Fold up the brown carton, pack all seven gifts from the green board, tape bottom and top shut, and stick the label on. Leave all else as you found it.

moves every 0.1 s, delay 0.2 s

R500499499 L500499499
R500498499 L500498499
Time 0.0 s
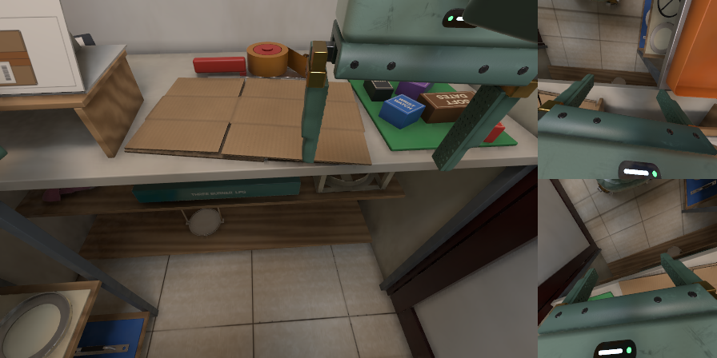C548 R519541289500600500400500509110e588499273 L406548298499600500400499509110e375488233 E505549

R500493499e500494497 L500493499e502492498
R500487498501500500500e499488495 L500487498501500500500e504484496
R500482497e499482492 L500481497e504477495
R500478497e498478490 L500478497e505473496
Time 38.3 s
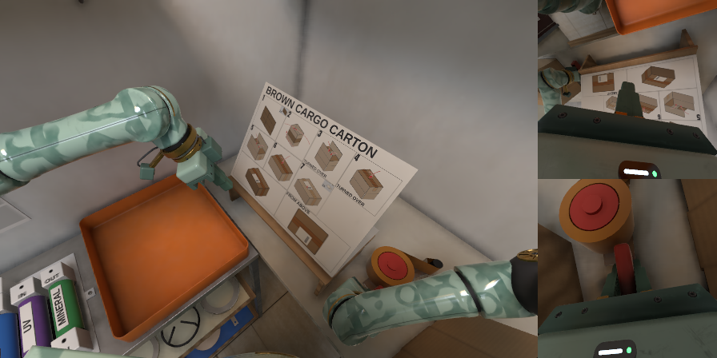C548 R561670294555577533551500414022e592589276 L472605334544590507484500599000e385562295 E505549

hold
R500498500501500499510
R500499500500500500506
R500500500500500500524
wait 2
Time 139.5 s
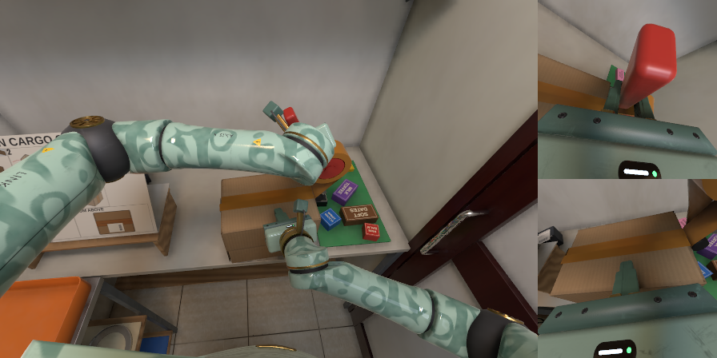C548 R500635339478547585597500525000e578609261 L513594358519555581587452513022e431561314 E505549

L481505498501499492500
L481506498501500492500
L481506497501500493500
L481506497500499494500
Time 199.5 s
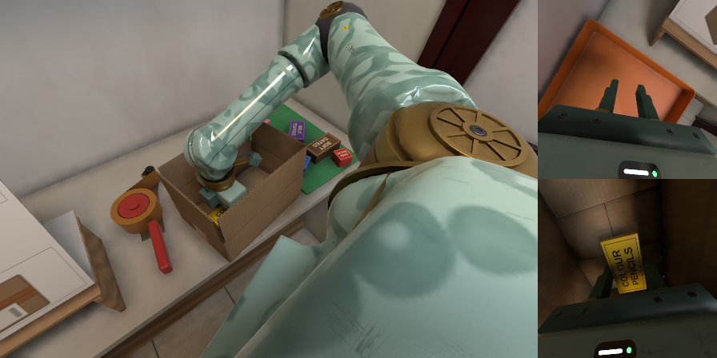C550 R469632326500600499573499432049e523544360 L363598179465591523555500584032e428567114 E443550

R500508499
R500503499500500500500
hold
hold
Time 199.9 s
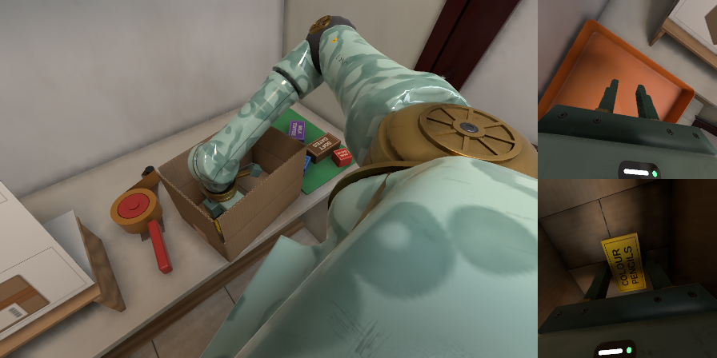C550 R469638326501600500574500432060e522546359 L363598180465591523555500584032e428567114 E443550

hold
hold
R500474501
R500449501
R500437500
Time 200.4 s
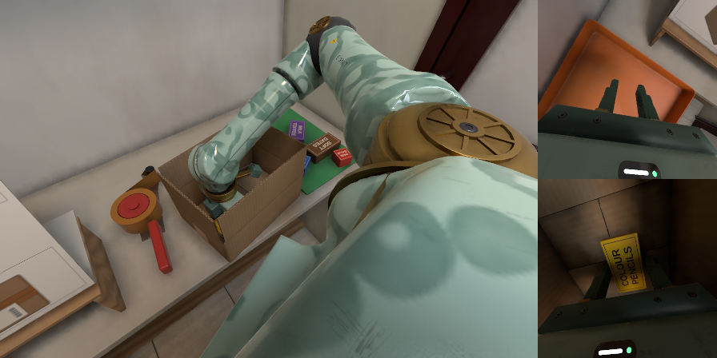C550 R469637326501600500573499432060e523545360 L363598179465591523555500584032e428567114 E443550

R500437500500500500500
R500436501
R501436502
R505441506501500499500e516475495
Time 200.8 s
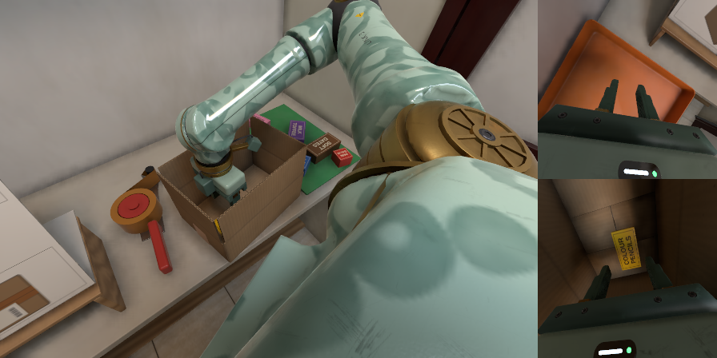C550 R469611326500600500573500432060e531533359 L363598180465591523555500584032e428567114 E443550

R511450514501501498503e523480495
R523468530502502497500
R533484545503503495503
R541495554504503494500
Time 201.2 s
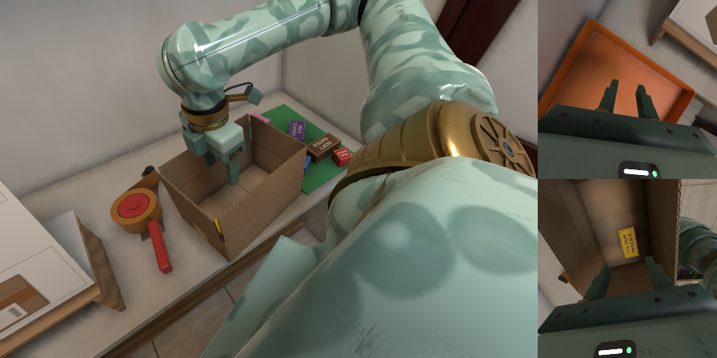C550 R472589331501600501573500432063e541526357 L363598180465591523555500584032e428567114 E443550

R542498556505503494503
R543500556505503494500
R544502555505503494500
R545508552506503494500
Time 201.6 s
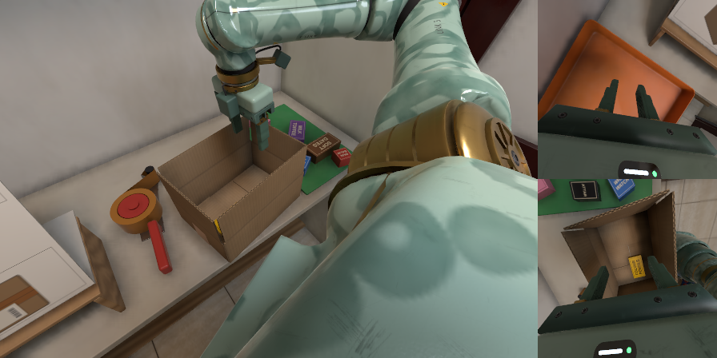C550 R489586352507600506570499429069e558536353 L363598179465591523555500584032e428567114 E443550

R546515547506503493500
R548523541506503493500
R551530536506503494503
R551536531506503494500
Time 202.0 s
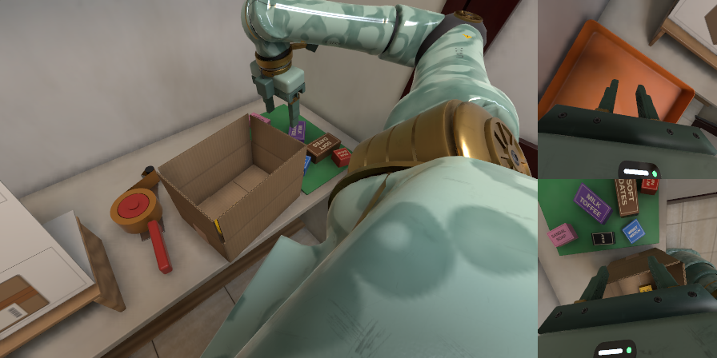C550 R504590371514598512567499426069e567544349 L363598179465591523555500584032e428567114 E443550

R550541528505503494500
R542548525505503495500e515507487
R532550521504502496500e507496495
R518533513e502492500
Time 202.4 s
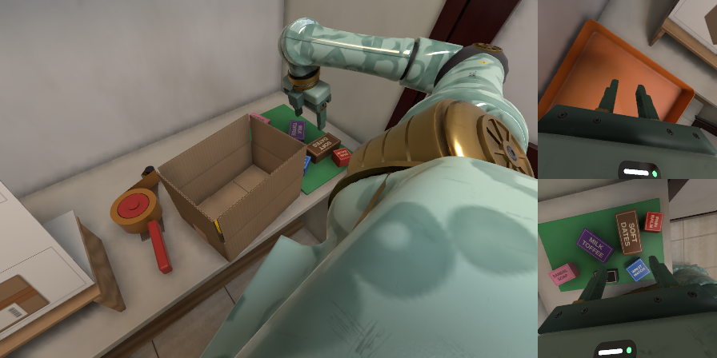C550 R527607386524595518563499422072e578552341 L363598179465591523555500584032e428567114 E443550

R507513505e501495500
hold
R501499499501500500500
R501500500
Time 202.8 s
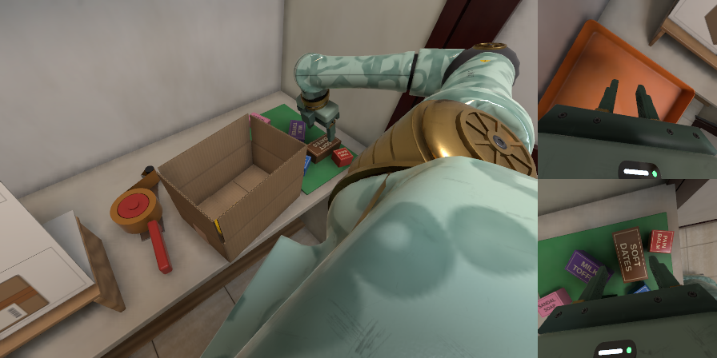C550 R533618390527594521562499422072e578550341 L363598179465591523555500584032e428567114 E443550

hold
R500502500
R500514498
R500527497e494491507
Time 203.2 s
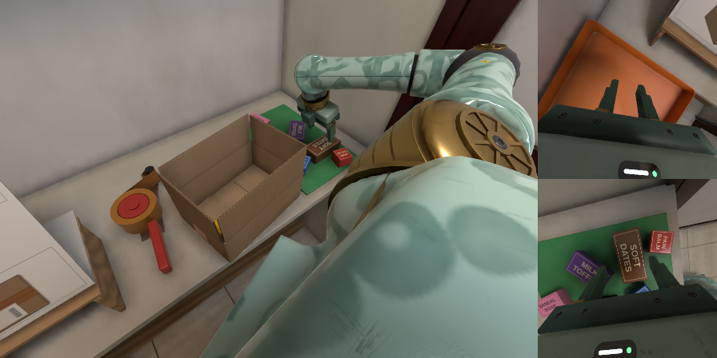C550 R533618390527594521562500422072e578550341 L363598179465591523555500584032e428567114 E443550

R500531497e491488509
R500527498e489492509
R500523499e490496508
R500521499e490497508
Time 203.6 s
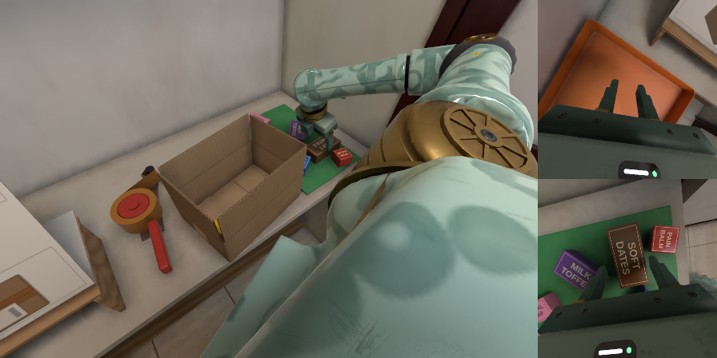C550 R533629390527594521562500422072e574547344 L363598179465591523555500584032e428567114 E443550

R500513500
R500504500
hold
R501502500499500500494
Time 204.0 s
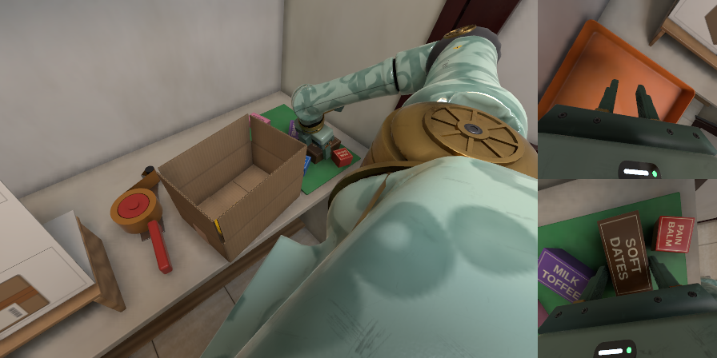C550 R533635390527594522562501422072e572546346 L363598180465591523555500584032e428567114 E443550

hold
R501502499499500499494
hold
hold
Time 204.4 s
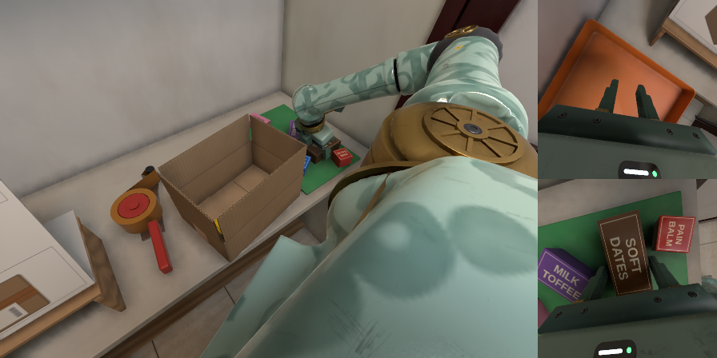C550 R533636390526594522562501422072e572546346 L363598180465591523555500584032e428567114 E443550

hold
R501501500499500499494
hold
R501502500499500499494
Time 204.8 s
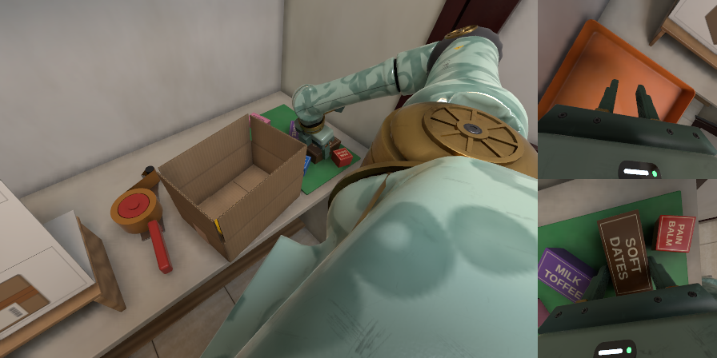C550 R533636390526594522562501422060e572546346 L363598180465591523555500584032e428567114 E443550

hold
hold
hold
R500482499499500499494
R499461498
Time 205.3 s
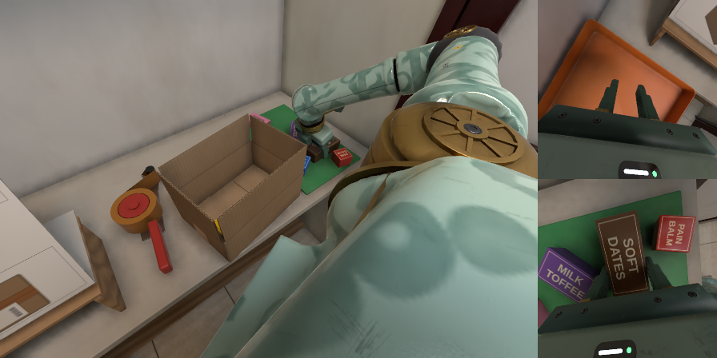C550 R533636390526594522562501422058e572546346 L363598180465591523555500584032e428567114 E443550

R493444495501499501500
R487438491502498501500
R484434490504498502500
R483434490504497502500e507500494
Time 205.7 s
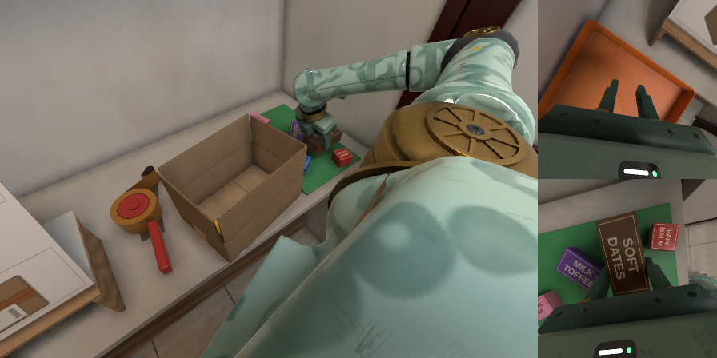C550 R531619388525594522563502422058e578545341 L363598179465591523555500584032e428567114 E443550

R482437489504497502500e501501500
R479443487504497502500
R471453481505497503500
R464465475505496503500
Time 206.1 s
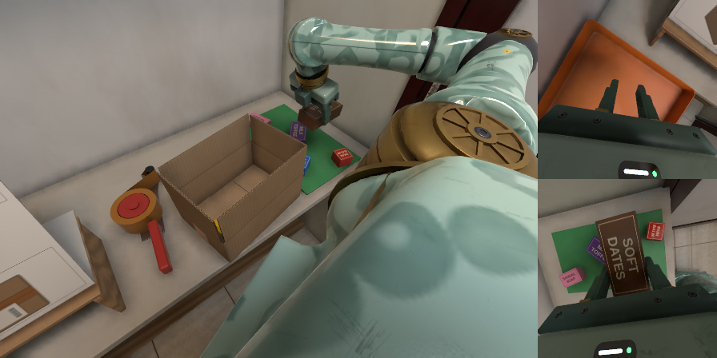C550 R524593383521594528566508425058e579545341 L362598180465591523555500584032e428567114 E443550

R456479469505496502500
R449488464505496502500
R446495461505497503500
R444497460504497503500
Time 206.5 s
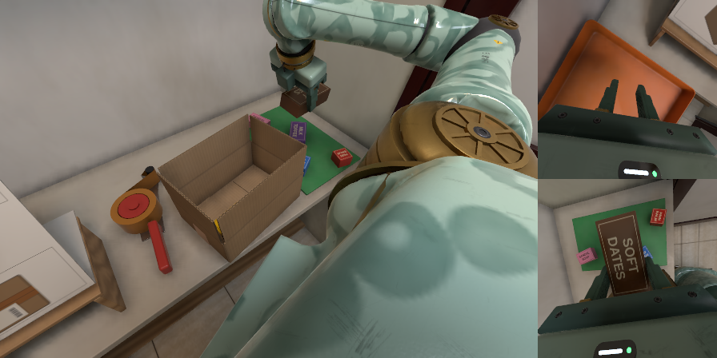C550 R508581372517592535569515429058e568541348 L362598180465591523555500584032e428567114 E443550

R444498459504496503500
R448498461504496503500
R467498475
R487497490
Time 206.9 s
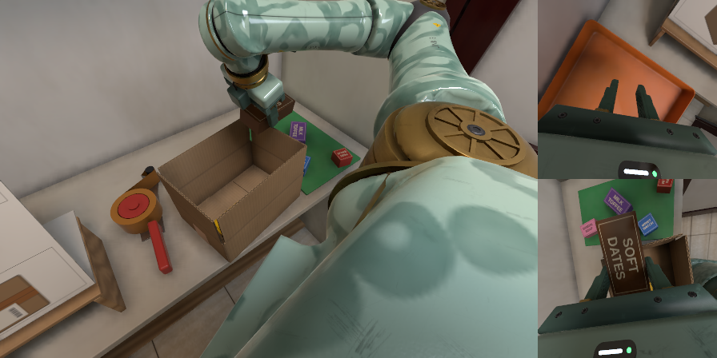C550 R488581358512591540571520432058e550539356 L363598180465591523555500584032e428567114 E443550

R499498499501500501500
hold
hold
R501513499497500497500
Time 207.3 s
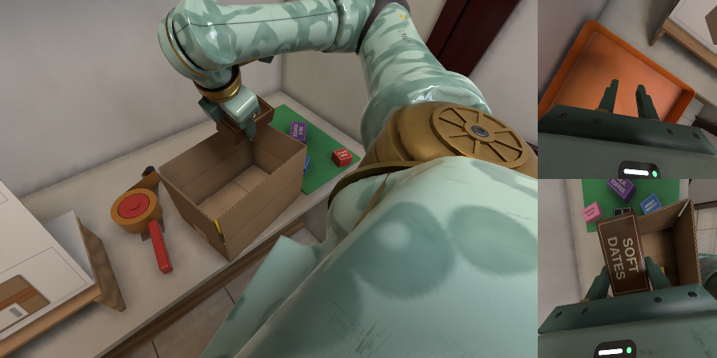C550 R480581351510590543572523434058e539538359 L362598180465591523555500584032e428567114 E443550

R502527498494500495500
R502534498493500494500
R502534497493499495500e496512500
R502533497493499495500
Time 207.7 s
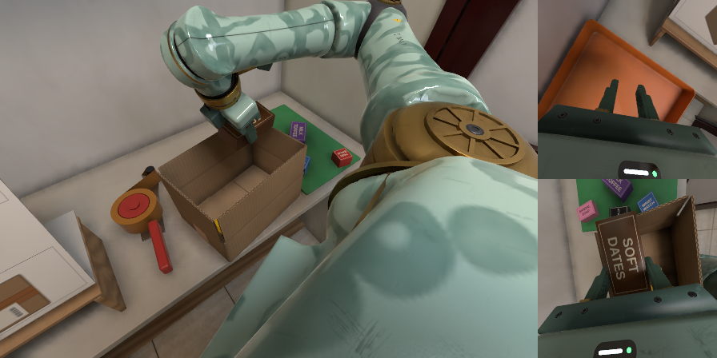C550 R480586351513591539572518433058e539540359 L363598180465591523555500584032e428567114 E443550

R502534497493500495500
R502534498495500496500
R501534499496500497500
R501534499497500498500
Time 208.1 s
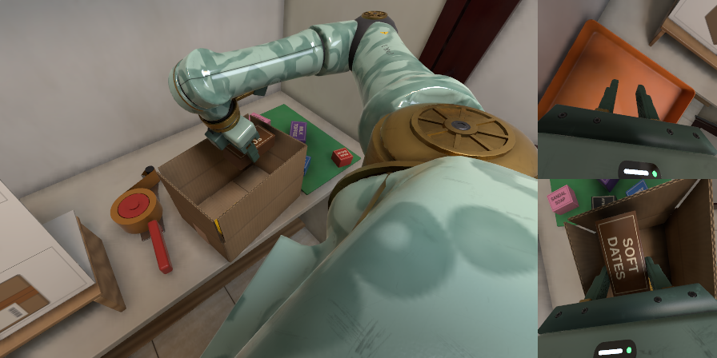C550 R480601350520593530574506433058e537546359 L363598180465591523555500584032e428567114 E443550

R501534499
R501535499
R501535499500500500500
R501533499
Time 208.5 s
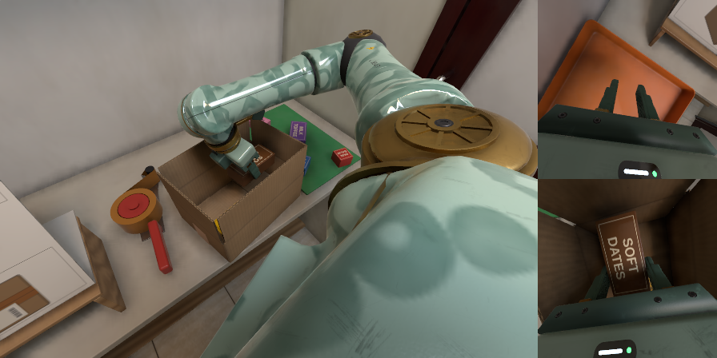C550 R481618350523594525574500432058e535554358 L363598179465591523555500584032e428567114 E443550

R501530499
R500525499
R500519499500500500511
R501510500
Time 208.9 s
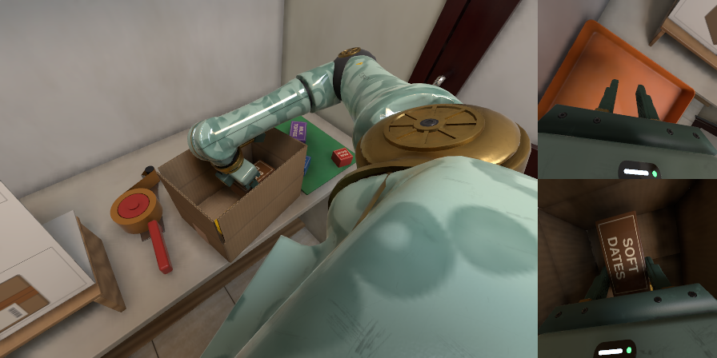C550 R481632350523594525574500432058e534560357 L363598179465591523555500584032e428567114 E443550

hold
hold
hold
hold
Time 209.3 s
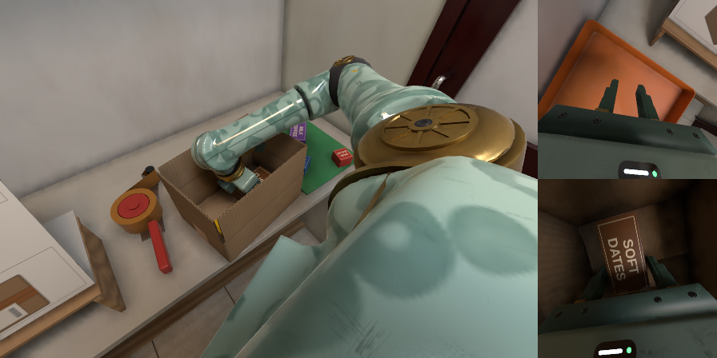C550 R481635350524594525574500432069e533561357 L363598180465591523555500584032e428567114 E443550

R500475500
R500451500
R499439500
R500440500
R500439500500500500500
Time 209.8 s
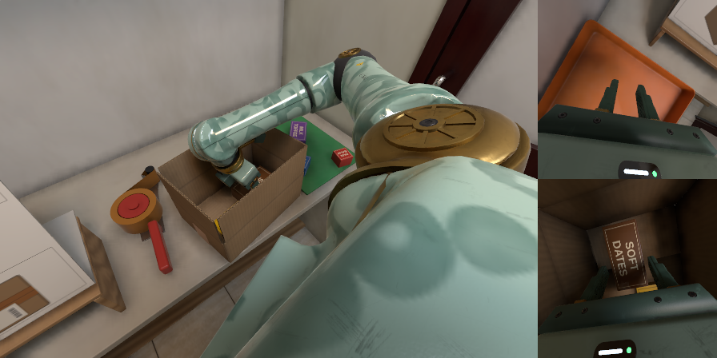C550 R481623350523594525574500432069e535554358 L363598180465591523555500584032e428567114 E443550

R501439502500501500500
R503443507499504501500
R507452514498508502500
R516468529497515505500
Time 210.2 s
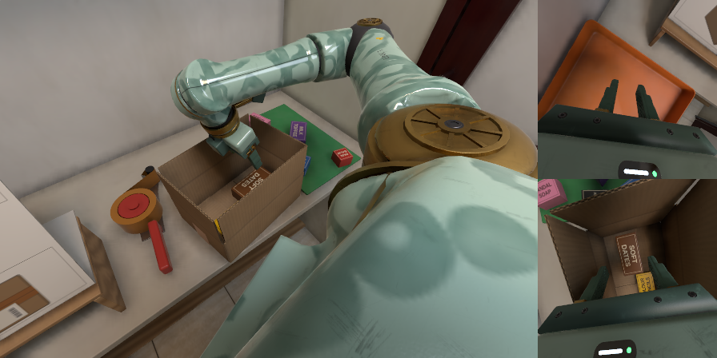C550 R481598350522594525573501432069e538543359 L363598180465591523555500584032e428567114 E443550

R523484543496522508503
R528494552495528510500
R528498555495529511500
R523502555496529512500
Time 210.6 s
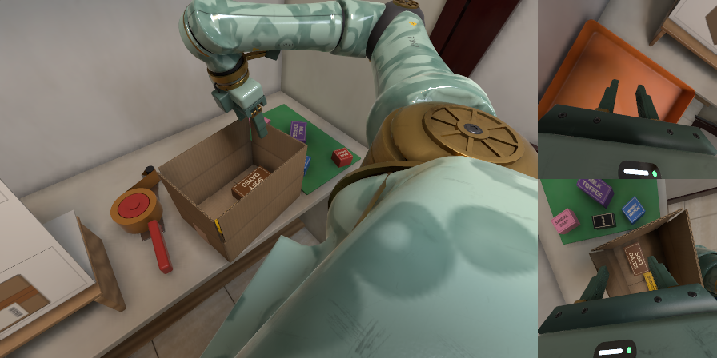C550 R488586363519597515554502416072e551541356 L363598180465591523555500584032e428567114 E443550

R517507555497529513500
R509514555499530514500
R501520553501529514500
R491528553504530515500
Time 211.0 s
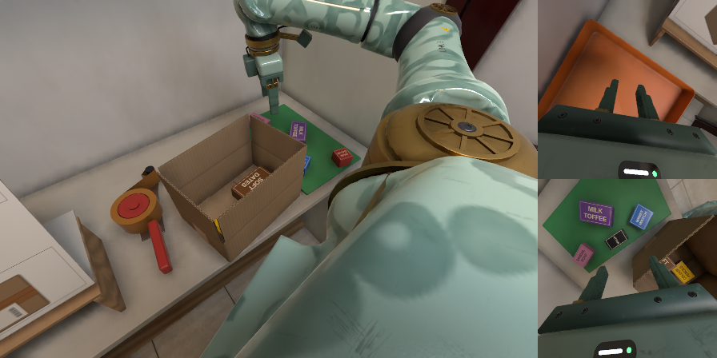C550 R496588387504600503514502401072e558541353 L363598180465591523555500584032e428567114 E443550

R483533552506530516500
R478537551507529516500
R477540550507528515500
R483546542505525514500e474513508
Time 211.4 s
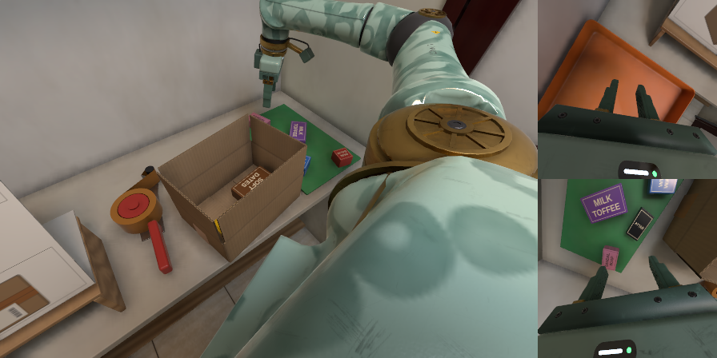C550 R493598406488599507476504403072e555543355 L363598179465591523555500584032e428567114 E443550

R490548532502520511500
R496532518501512507500
R498513506
R499501500
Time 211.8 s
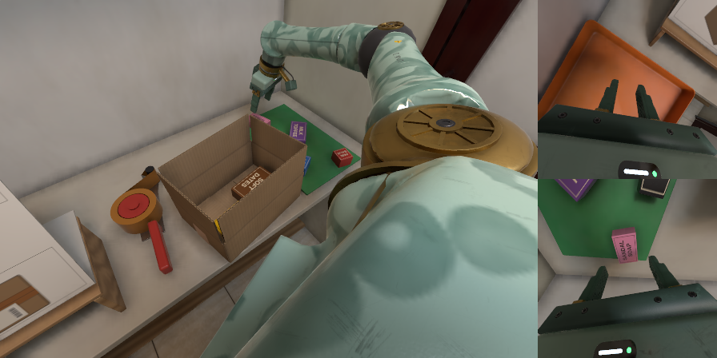C550 R487618425474595519441500419072e543550358 L363598180465591523555500584032e428567114 E443550

hold
hold
hold
R498515499
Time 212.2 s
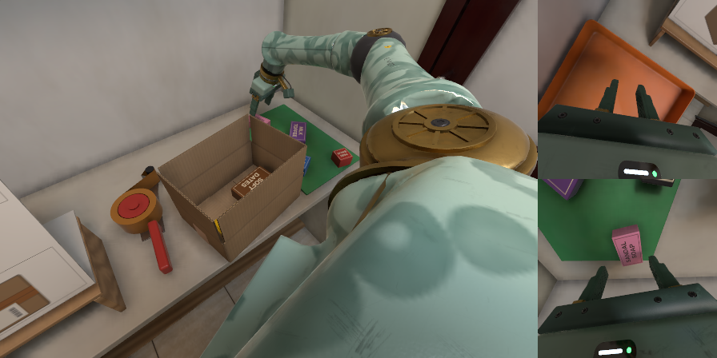C550 R486620426473594521440500420072e543551358 L363598180465591523555500584032e428567114 E443550

R496528498500501500500
R496532498
R498527499
R499523499
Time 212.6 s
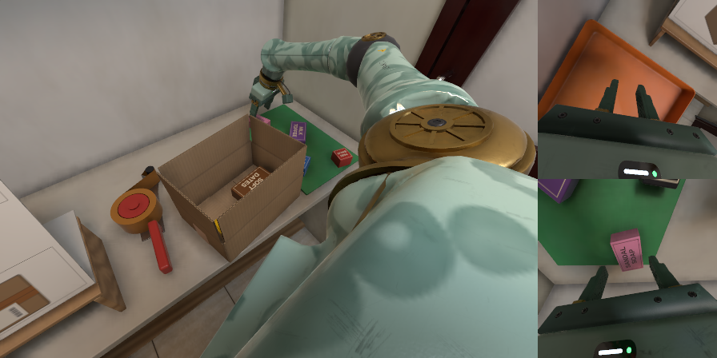C550 R485627425473594521439500421072e540554358 L363598180465591523555500584032e428567114 E443550

R500521500
R500513500
hold
R500501500500500500503
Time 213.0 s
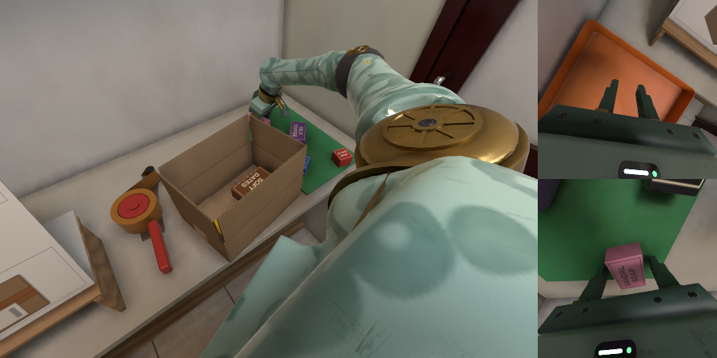C550 R485637425473594521439500421072e536558358 L363598180465591523555500584032e428567114 E443550

R500501500500500500494
hold
R500501499
R501501500500500499494
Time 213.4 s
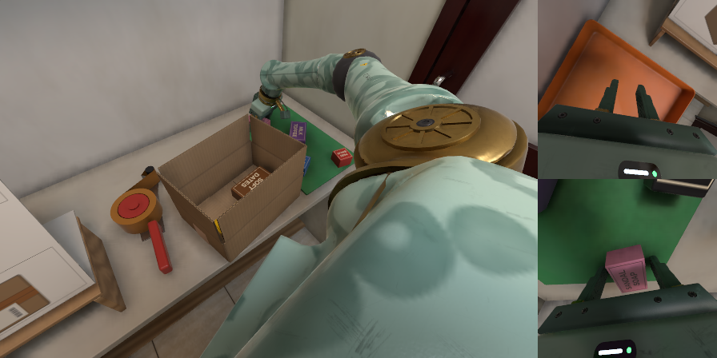C550 R485637425472594521439499421066e536559358 L363598180465591523555500584032e428567114 E443550

hold
R501501500500500500494
hold
R500501500501500499494
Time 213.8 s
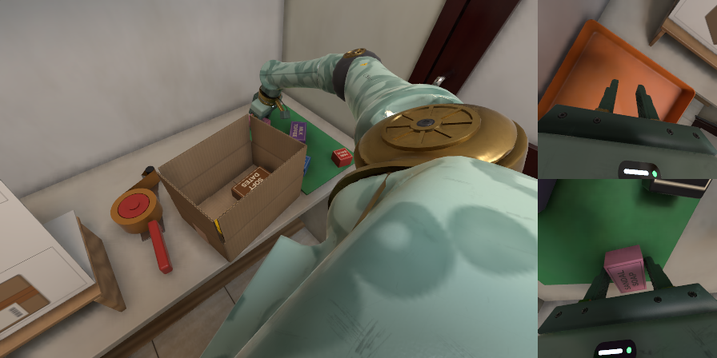C550 R485637425473594520439499421055e536559358 L363598180465591523555500584032e428567114 E443550

hold
R500501500500500500494
hold
hold
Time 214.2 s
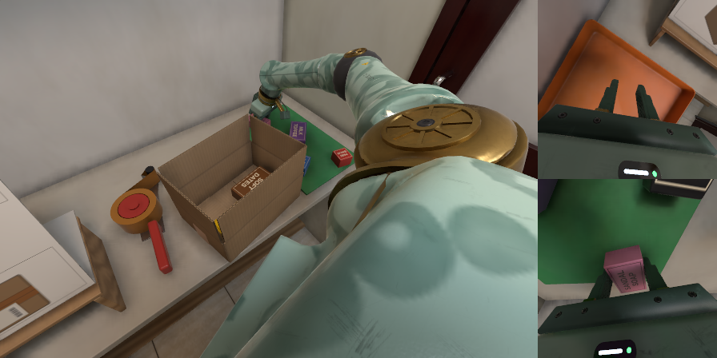C550 R485637425473594521439500421050e537558358 L363598180465591523555500584032e428567114 E443550

hold
hold
R500482500
R500462498500498499500
R499447490501494499500
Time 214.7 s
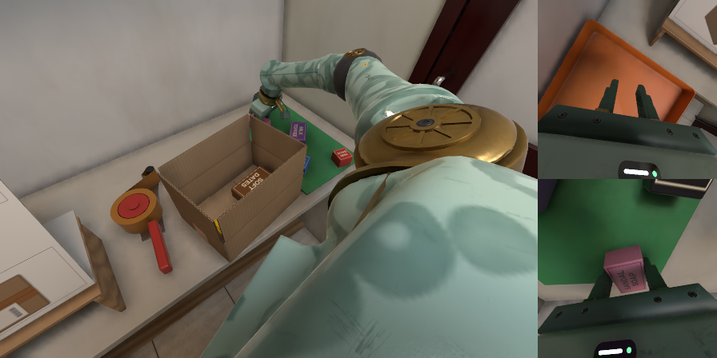C550 R485637425473594521439500421050e538557358 L363598180465591523555500584032e428567114 E443550

R499442479501490500500
R502442470501484500500
R505444464501479499500
R505446460501476499500
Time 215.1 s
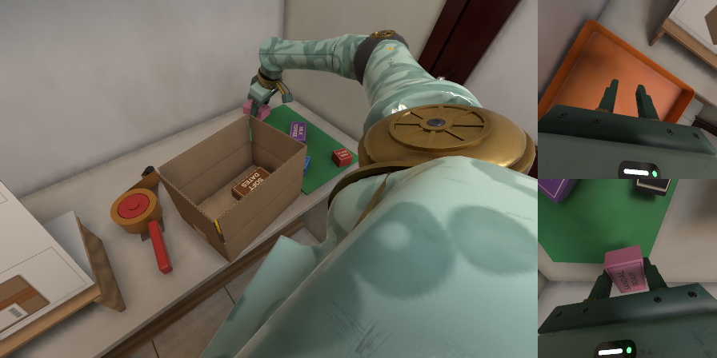C550 R485615420471594520447502415050e550548356 L363598180465591523555500584032e428567114 E443550

R504448457501475499500
R501455454502475500500
R497463451502475500500
R493472447503475501500
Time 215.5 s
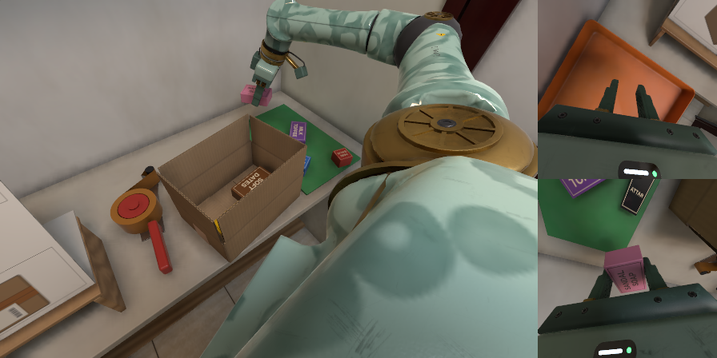C550 R487594403468594512478505403050e563542351 L363598180465591523555500584032e428567114 E443550

R489480443503475501500
R485488439503476502500
R482494437503476502500e505501498
R481498435503475503500e501503500
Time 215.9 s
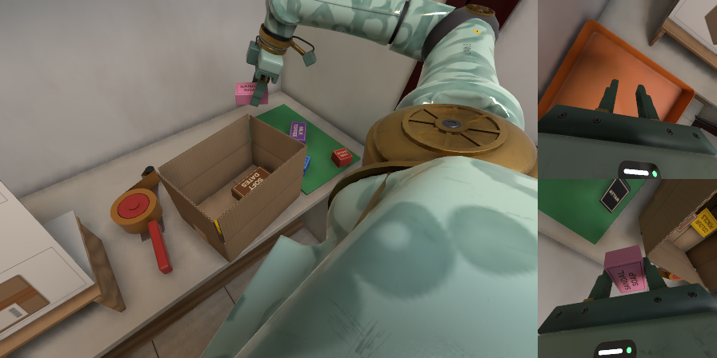C550 R483584380464593506513511401050e569540348 L363598180465591523555500584032e428567114 E443550

R480499434503475503500
R480498433503475503500
R481498433504475503500
R481499432504475503500
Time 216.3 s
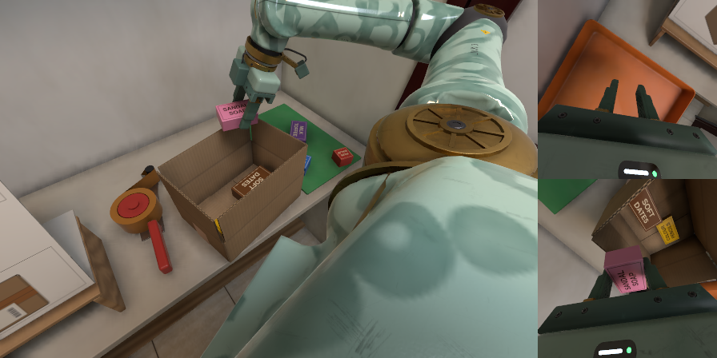C550 R475582354460592498545518412050e568540348 L363597179465591523555500584032e428567114 E443550

R482499438503477502500e472502515
R489499460501485501500e479500511
R496499484500494501500e492498504
hold
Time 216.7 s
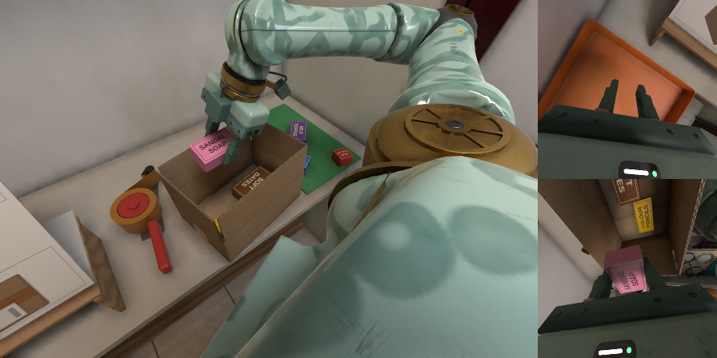C550 R468583328460591490570524433050e558541353 L363598180465591523555500584032e428567114 E443550

hold
R501514499497500497500
R502529498495500493500
R502535498494500491500
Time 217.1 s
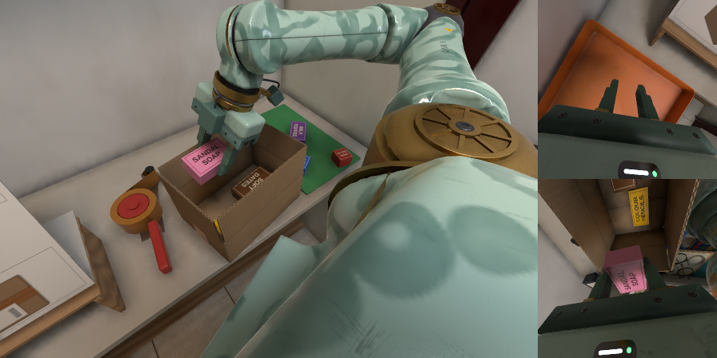C550 R467583326459591489571524434050e558541353 L363598179465591523555500584032e428567114 E443550

R502534499494500492500
R503535498494500493500
R503535498495500494500
R502535499496500495500
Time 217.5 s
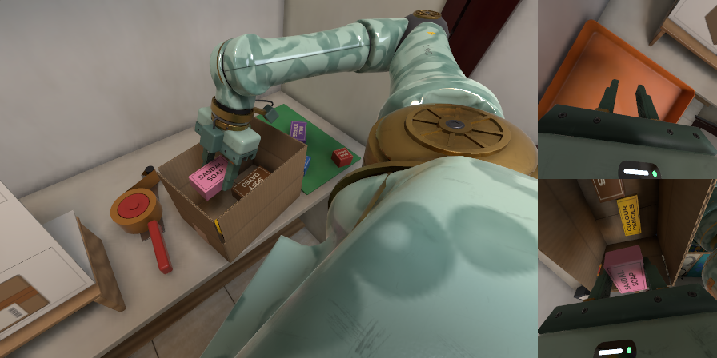C550 R468596326469593481573510433050e554544355 L363598179465591523555500584032e428567114 E443550

R501535499498500497500
R501536500499500498500
R501536499
R501534500
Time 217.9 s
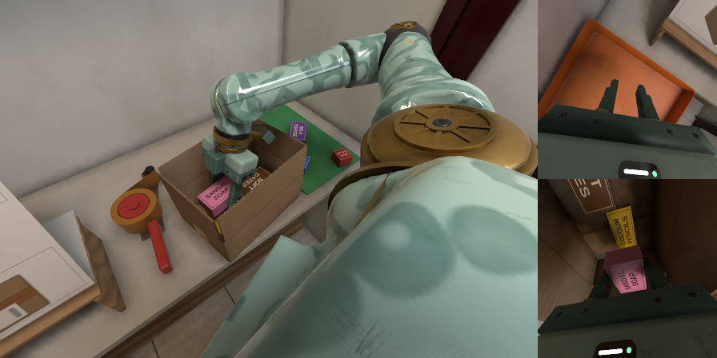C550 R468613325476594475574501432050e550549356 L363598179465591523555500584032e428567114 E443550

R501532500
R501526500
R501519499500500500511e495504501
R500510500
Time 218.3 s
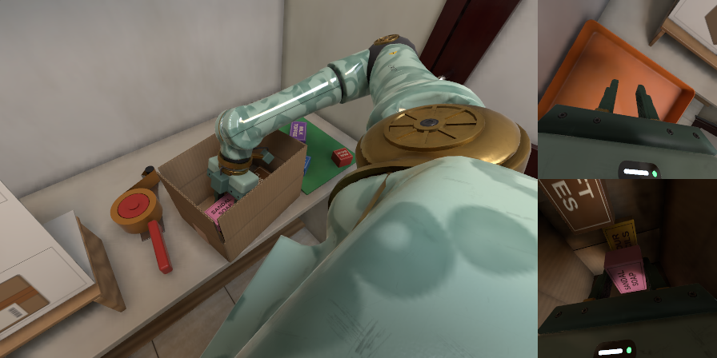C550 R468628325477594475574500432050e547554356 L363598179465591523555500584032e428567114 E443550

hold
hold
hold
hold
